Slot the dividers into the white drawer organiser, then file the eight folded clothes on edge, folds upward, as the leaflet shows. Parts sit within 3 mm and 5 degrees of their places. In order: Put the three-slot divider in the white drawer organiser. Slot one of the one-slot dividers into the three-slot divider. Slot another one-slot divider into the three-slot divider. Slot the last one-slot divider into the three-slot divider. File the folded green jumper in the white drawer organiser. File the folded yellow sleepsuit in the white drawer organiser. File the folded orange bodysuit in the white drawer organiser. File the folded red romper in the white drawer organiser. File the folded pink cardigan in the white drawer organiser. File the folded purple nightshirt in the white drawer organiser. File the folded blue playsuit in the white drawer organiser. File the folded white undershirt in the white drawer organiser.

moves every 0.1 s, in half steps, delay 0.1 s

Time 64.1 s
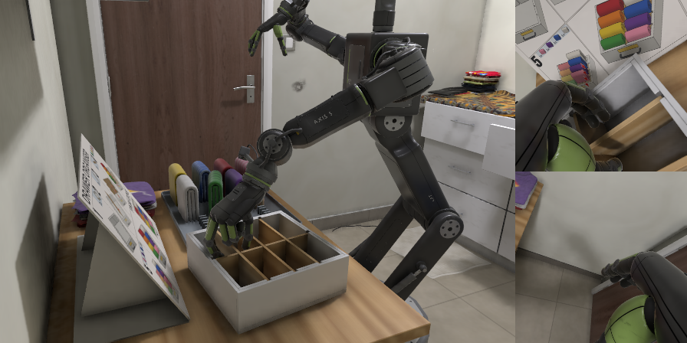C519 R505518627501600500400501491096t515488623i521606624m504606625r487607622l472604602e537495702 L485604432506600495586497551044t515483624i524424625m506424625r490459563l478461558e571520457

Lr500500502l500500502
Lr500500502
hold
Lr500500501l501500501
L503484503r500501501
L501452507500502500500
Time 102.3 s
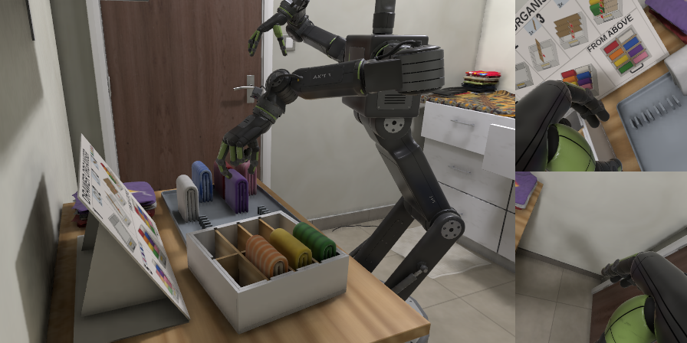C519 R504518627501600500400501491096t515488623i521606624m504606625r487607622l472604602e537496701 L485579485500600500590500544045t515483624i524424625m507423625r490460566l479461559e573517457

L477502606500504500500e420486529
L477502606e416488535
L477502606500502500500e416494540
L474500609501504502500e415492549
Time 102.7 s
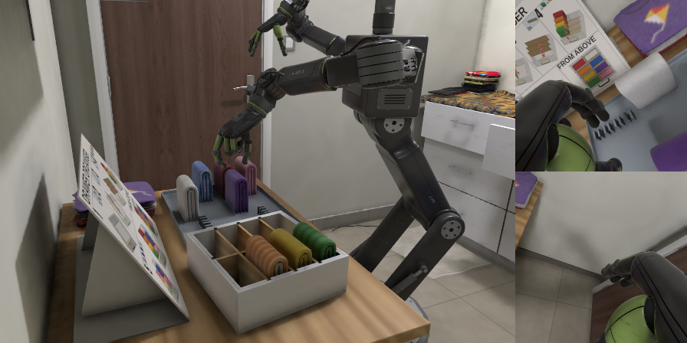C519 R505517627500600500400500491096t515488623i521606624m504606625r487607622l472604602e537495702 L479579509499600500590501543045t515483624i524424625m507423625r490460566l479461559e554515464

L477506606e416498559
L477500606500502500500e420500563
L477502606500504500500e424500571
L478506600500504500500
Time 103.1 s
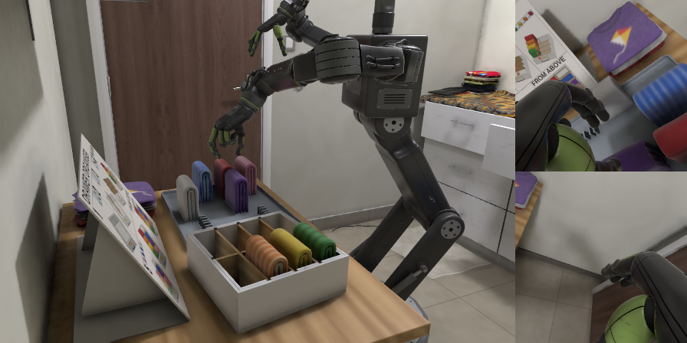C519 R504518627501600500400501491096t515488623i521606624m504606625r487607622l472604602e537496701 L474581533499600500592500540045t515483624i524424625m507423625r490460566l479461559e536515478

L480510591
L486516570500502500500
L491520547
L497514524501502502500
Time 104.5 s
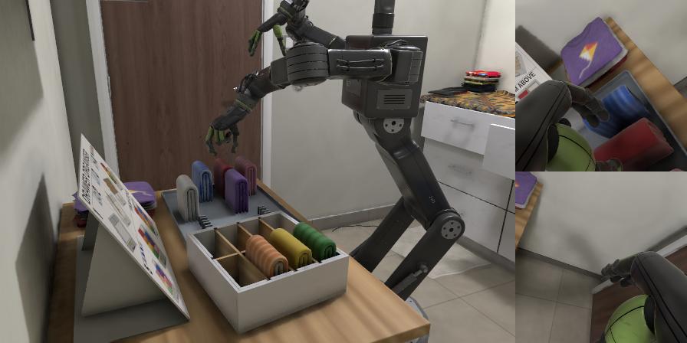C519 R504518628501600500400501491096t515488623i521606624m504606625r487607622l472604602e537496701 L470585549499600500592501538045t515483624i524424625m507423625r490460566l479461559e526518491

hold
L503518500500498500500t500503500i500497500m500497500
L503538500e494518508
L503542500e493516511
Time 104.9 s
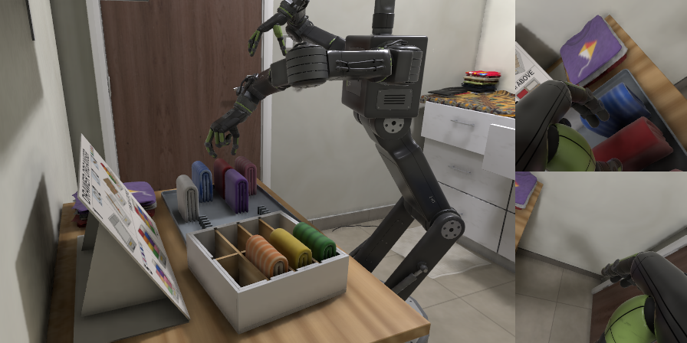C519 R505518628501600500400501491096t515488623i521606624m504606625r487607622l472604602e537496701 L470590549500600500592500539049t514485624i524422625m507421625r490460566l479461559e526520492

L502536499
L502530499
L502520499
hold
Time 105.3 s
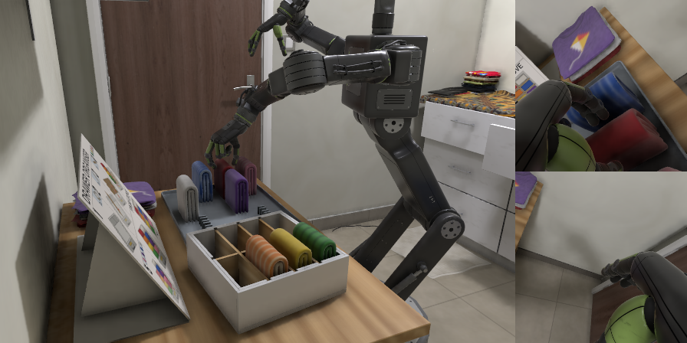C519 R504518628501600500400501491096t515488623i521606624m504606625r487607622l472604602e537496701 L470597549500600500592500539051t514486624i524421625m507420625r490460566l479461559e525524493

L502502499
hold
hold
Lt501494500i500505500m500505500
hold
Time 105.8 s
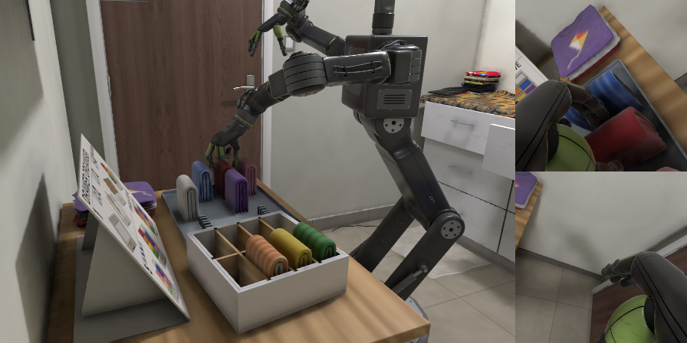C519 R504518628501600500400501491096t515488623i521606624m504606625r487607622l472604602e537496701 L469597549500600500592500539050t514486624i524421625m507421625r490460566l479461559e525524493

Lm500505500
Lt500496500i500504500m500505500
Lt500496500i500504500m500505500
Li500504500m500505500
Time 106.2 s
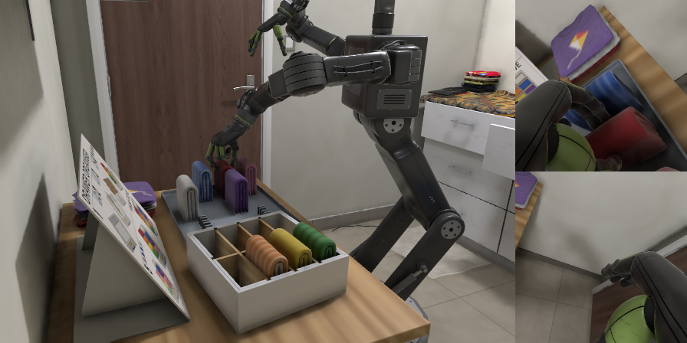C519 R504518628501600500400501491096t515488623i521606624m504606625r487607622l472604602e537496701 L469597549499600500592500539038t515479624i524427625m507427625r490460566l479461559e525524493

Lt500499500i500499501m500501500
Lt500495499i500501500m500502499r500500499
Lt500490498i499503499m500504498r500500497l500499498
Lt501489498i499505499m499506498l501500497
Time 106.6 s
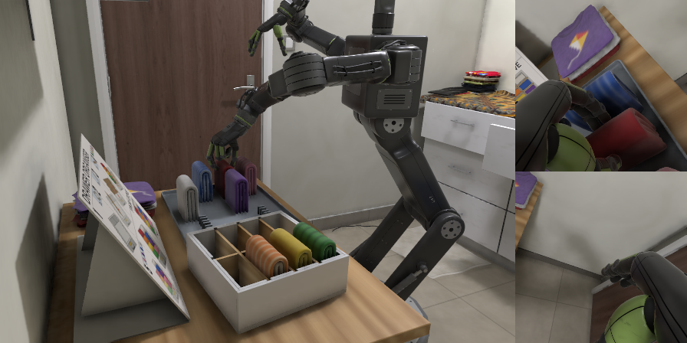C519 R504518628501600500400501491096t515488623i521606624m504606625r487607622l472604602e537496701 L469597549499600500592501539036t515478624i524428625m507428626r490460566l479461559e525524493

Lr500500497l501499497
Lt501489498i500505499m500507498r500500497l501499497
Lr500500497
Li500505499r500500497l500500498
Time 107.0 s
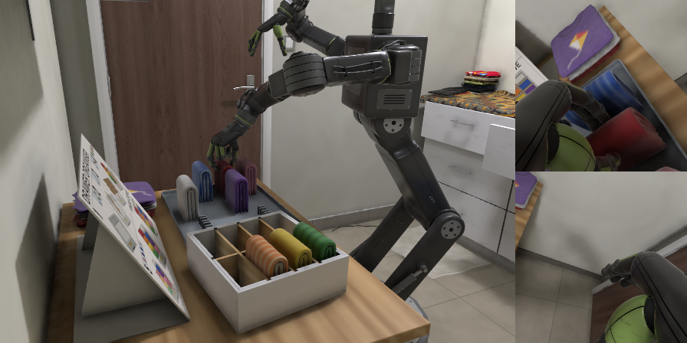C519 R504518628501600500400501491096t515488623i521606624m504606625r487607622l472604602e537496701 L469597549500600500592500539032t515476624i523429625m506430625r490460562l479460555e525524493

Lr500500497l500500498
L503490500
L503460500t500490498m499506499r500499497l500499498
L502424499
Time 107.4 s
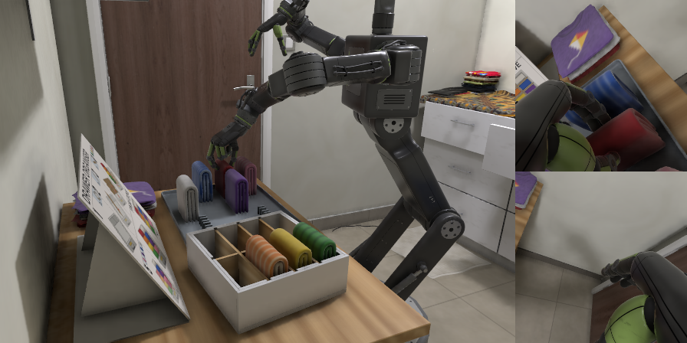C519 R504518628501600500400501491096t515488623i521606624m504606625r487607622l472604602e537496701 L470596549500600500592500539031t516475624i524430625m507431625r490460559l479460553e525522493

L502400499500498500500e506444492
L503392497t500489498i499505499m500506498r499499499l500499499e508442494
L502388493e514442488
L503392485
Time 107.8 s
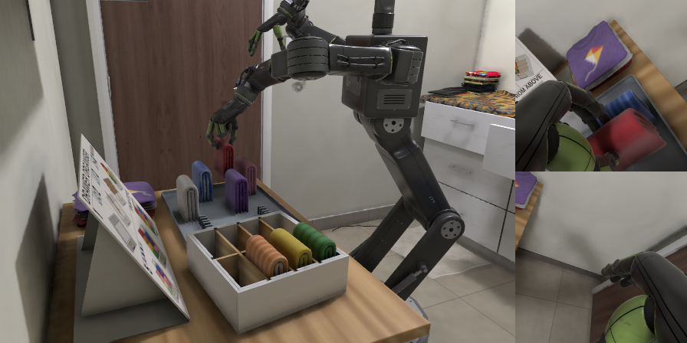C519 R505518628501600500400501491096t515488623i521606624m504606625r487607622l472604602e537495702 L470574549499600500592501540029t515475624i523431625m506431625r490459557l478459551e528510490

L506404461m500507498r500498499
L512424434500498500500
L516452410
L517478396500498500500e563496435
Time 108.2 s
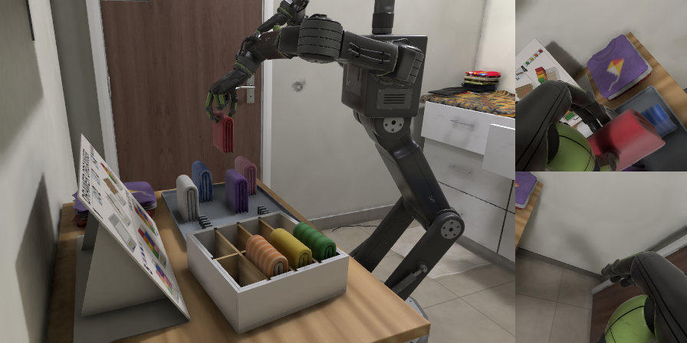C519 R504518628501600500400501491096t515488623i521606624m504606625r487607622l472604602e537496702 L471556538499600500591501541028t515474624i523431625m506432625r490457556l478458551e537504480

L518496392500498500500
L518504392500496500500
L518506392
L518506392499498498500
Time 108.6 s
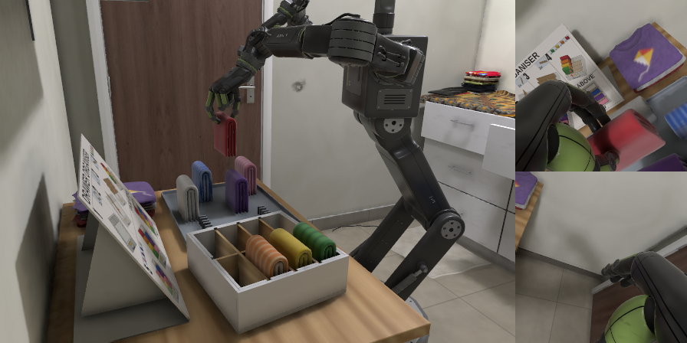C519 R505518627501600500400501491096t515488623i521606624m504606625r487607622l472604602e537496702 L475555514499600500590501543028t515474624i523431625m506432625r490457556l478458551e552507467

L517506394499496498500e568516460
L518506395500496500500e566514467
L518506395e563518472
L517506394500498500500e563522475
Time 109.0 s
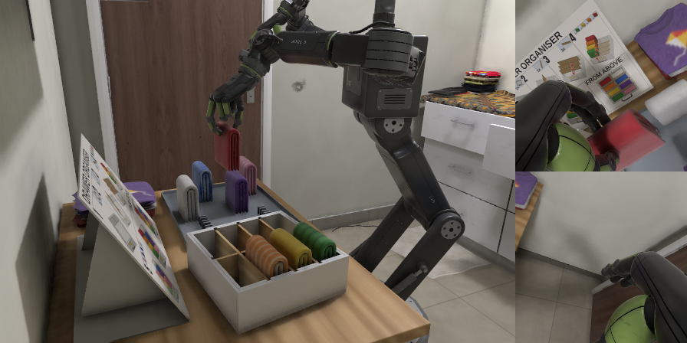C519 R504518627501600500400501491096t515488623i521606624m504606625r487607622l472604602e537496702 L478557491500600500590500544028t515474624i523431625m506432625r490457556l478458551e567511459

L518506392500496500500e555518482
L518504395e551514486
L518504395498496501500
L518506395
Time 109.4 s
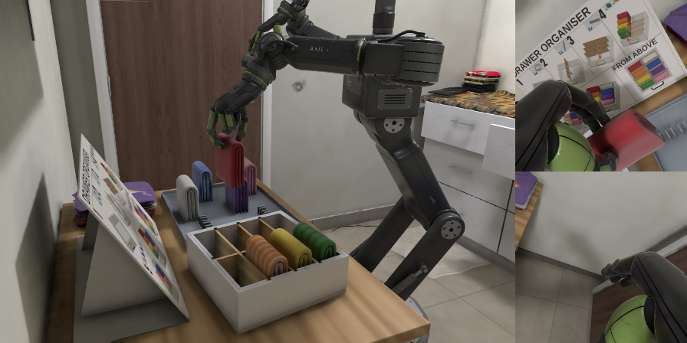C519 R505518627501600500400501491096t515488623i521606624m504606625r487607622l472604602e537495702 L482559467500600501589500546028t515474624i523431625m506432625r490457556l478458551e579515455

L518506395500498500500
L517504394500496500500
L517504394
L518506395
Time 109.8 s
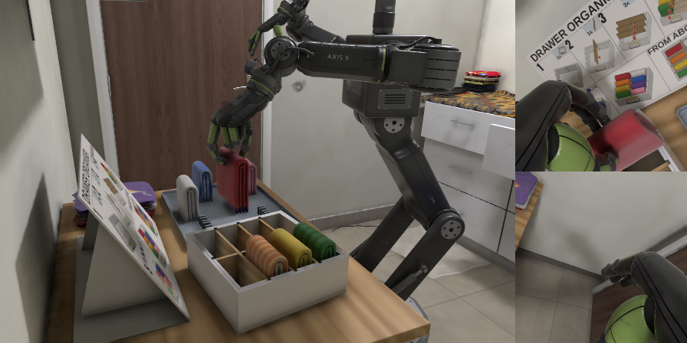C519 R505518627501600500400501491096t515488623i521606624m504606625r487607622l472604602e537496702 L485561443500600501588499548028t515474624i523431625m506432625r490457556l478458551e584517454

L518506398498496501500t499489497i500505500
L518512398
L516524408497498500500
Re500500500 L513538423497498500500e477498504
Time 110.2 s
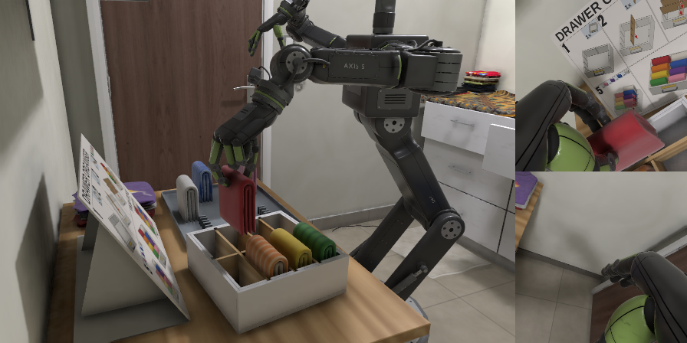C519 R505518627501600500400501491096t515488623i521606624m504606625r487607622l472604602e537496702 L489564419500600501587499550027t514474624i523432626m506432625r490457556l478458551e582518455

L509546453
L506542479498498501500
L505528496t502490498i500504499m499507498
hold
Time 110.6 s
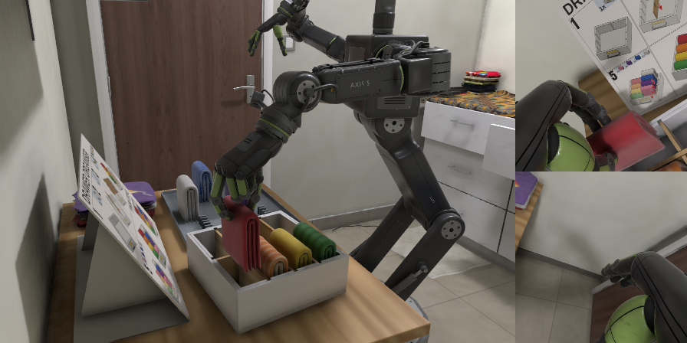C519 R504518627501600500400501491096t515488623i521606624m504606625r487607622l472604602e538496702 L490574410501600501586499551027t514474624i524432626m506432625r490457556l478458551e579519455

L503496503
hold
hold
hold
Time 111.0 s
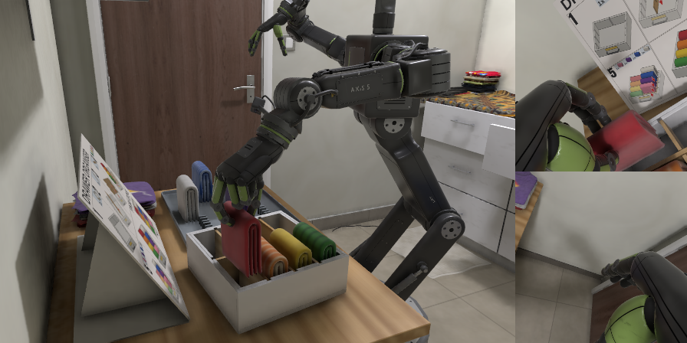C519 R504518627501600500400501491096t515488623i521606624m504606625r487607622l472604602e537496702 L490575410500600500586500551027t515474624i524432626m506433625r490457556l478458551e579519455

L501496504
L501496507
hold
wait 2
L501512502501504502500
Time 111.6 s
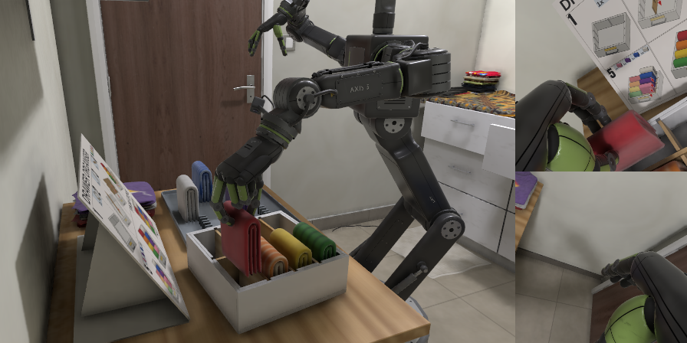C519 R504518627501600500400501491096t515488623i521606624m504606625r487607622l472604602e537496702 L490575410500600500586500551027t515474624i524432625m506433625r490457556l478458551e580519455

L502530499505506503500
L502550499
L501564502
L500564503
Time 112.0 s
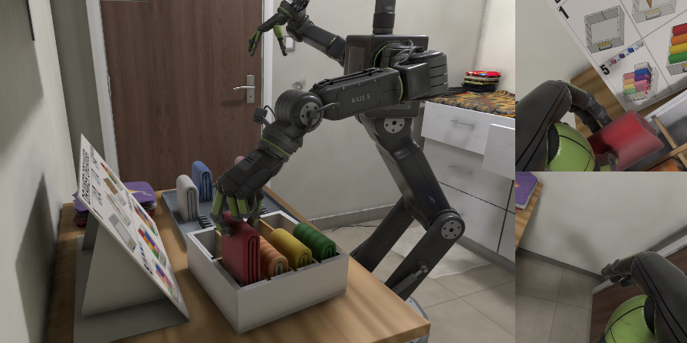C519 R505518627501600500400501491096t515488623i521606624m504606625r487607622l472604602e537496702 L490584410499600503587499549027t515474624i524432625m506433625r490457556l478458551e577522455

L501552502
L503538503
L503524503
L504510502
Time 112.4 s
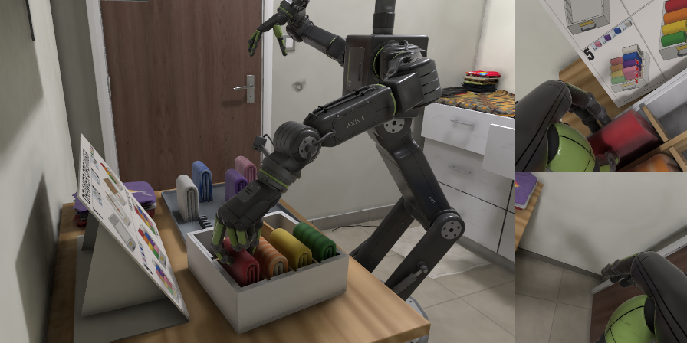C519 R504518627501600500400501491096t515488623i521606624m504606625r487607622l472604602e537496702 L490595410499600503587500549027t515474624i524432625m506433625r490457556l478458551e575525456

hold
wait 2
Lt500494499i500502500m500503499
Lt500501500i499500500m500501500
Lt500502500i500498500m500498500
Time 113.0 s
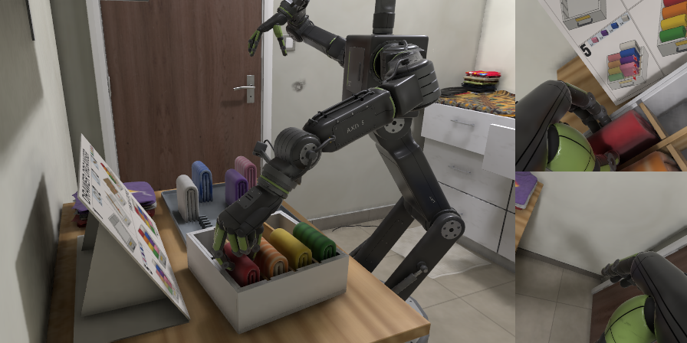C519 R504518627501600500400501491096t515488623i521606624m504606625r487607622l472604602e537496702 L490596410499600503587500549028t515475624i524432626m506432625r490457556l478458551e575525456

Lt500504500i500496500m500496500
Lt500507500i500491500m500491500r500501502l500501501
Lt500507500i500493500r500504504l501503503
Lt500504500r500501505l500501504
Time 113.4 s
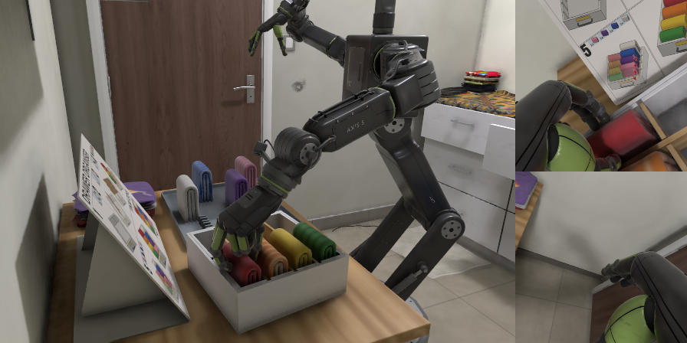C519 R504518627501600500400501491096t515488623i521606624m504606625r487607622l472604602e537496702 L490596410499600503587500549043t515482624i524424626m506425626r490458558l478460552e575525456

Lm500499500r500501503l500501503
Lr500499505l500499504
hold
L500478506
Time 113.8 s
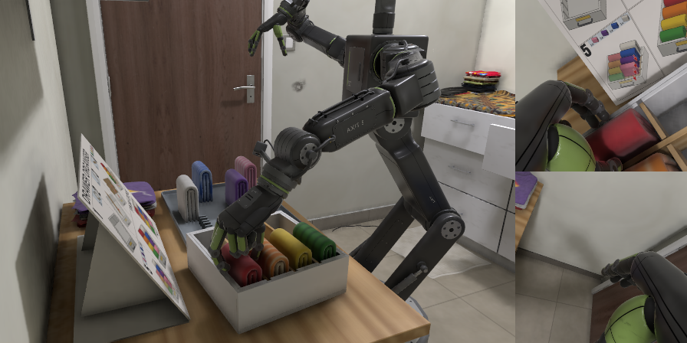C519 R504518627501600500400501491096t515488623i521606624m504606625r487607622l472604602e537496702 L490596410499600503587500549045t515483624i524423626m506423626r490459563l478460557e575525456

L501442510r500500502l500500501
L502418527500502500500
L501416554r500501501l500501501
L499434582r500501501
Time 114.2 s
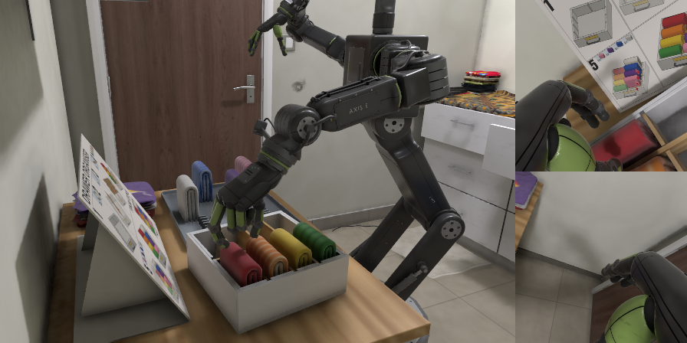C519 R505518627501600500400501491096t515488623i521606624m504606625r487607622l472604602e538496702 L490582416499600502588500548045t515483624i524423626m506423626r490459565l478460558e581521455

L499462601500502500500
L499486609l501500501
L498496612500502500500
L498500612500502500500
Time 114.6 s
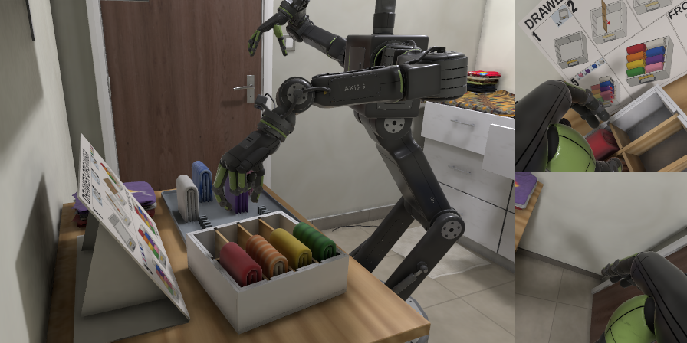C519 R504518627501600500400501491096t515488623i521606624m504606625r487607622l472604602e537496702 L489577439499600501588501547045t515483624i524423626m506423626r490460566l479460559e588520454

L498502612502504499500
Re499500498 L500504613e484492500
L500502613500502500500
L498500612500502500500
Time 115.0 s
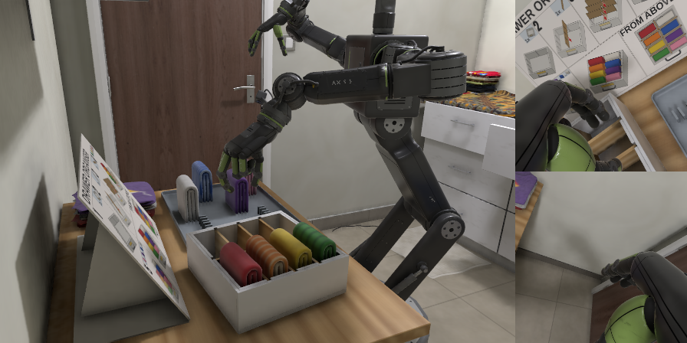C519 R504518627501600500400501491096t515488623i521606624m504606625r487607622l472604602e537496701 L489578463498600501589501545045t515483624i524423626m506423626r490460566l479460559e585519454

L498504612
L498502612500502500500
L498502612
Re501500502 L500500611500504500500e433490517
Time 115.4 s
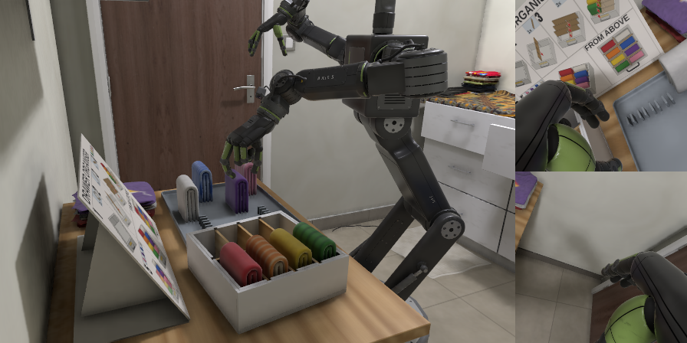C519 R504518627501600500400501491096t515488623i521606624m504606625r487607622l472604602e537496701 L488579487498600501590501544045t515483624i524423626m506423626r490460566l479460559e575519456

L500502611e427488523
L500502611499502498500e417492532
L500502611e412496538
L499500609500502500500e413496546
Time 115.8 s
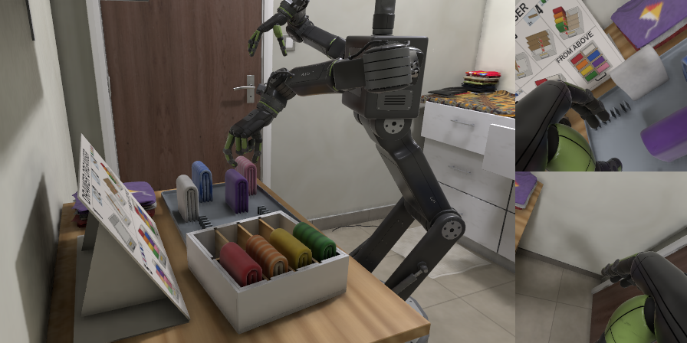C519 R504518627501600500400501491096t515488623i521606624m504606625r487607622l472604602e537496701 L487580512499600500590501543045t515483624i524423626m506423626r490460566l479460559e557517462

L498502612e411496555
L500504611500502500500e413500561
L499502609499504498500e417502569
L499504606e422504575
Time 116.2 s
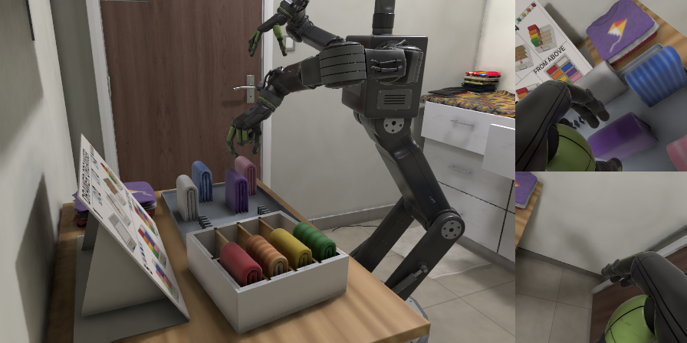C519 R504518627501600500400501491096t515488623i521606624m504606625r487607622l472604602e537496701 L487581536499600500591501541045t515483624i524423626m506423626r490460566l479460559e538517476

L499506601500502500500e430508581
L501512584e447510567
L502520561
L501518536
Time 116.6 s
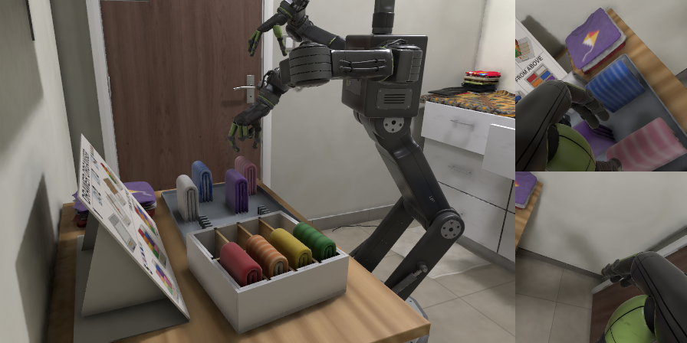C519 R504518628501600500400501491096t515488623i521606624m504606625r487607622l472604602e537495702 L486584555499600500592501540045t515483624i524423626m506423626r490460566l479460559e526519492

L502510514
hold
hold
hold
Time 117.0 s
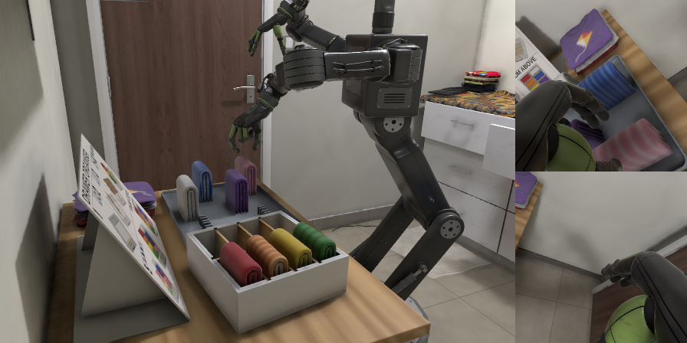C519 R505518628501600500400501491096t515488623i521606624m504606625r487607622l472604602e538495702 L486585557499600500592501540045t515483624i524423626m506423626r490460566l479460559e525520494

L503498497500502500500
L502502499t500503500i500497500m500497500
L502518496
L502536493
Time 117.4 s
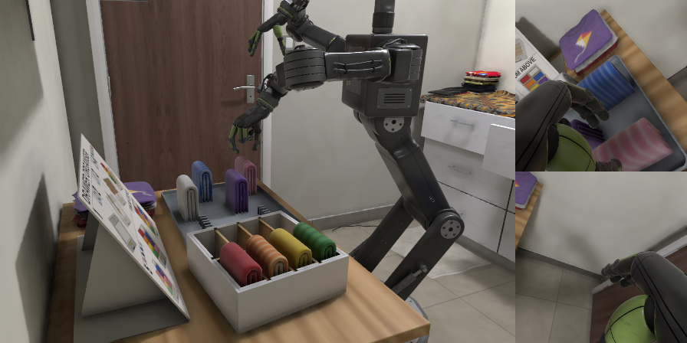C519 R504518628501600500400501491096t515488623i521606624m504606625r487607622l472604602e538495702 L486587557499600500592501539049t515485624i524421626m506421626r490460566l479460559e525522493

L500540494
L500536497
L502530499
L503522497e500510500
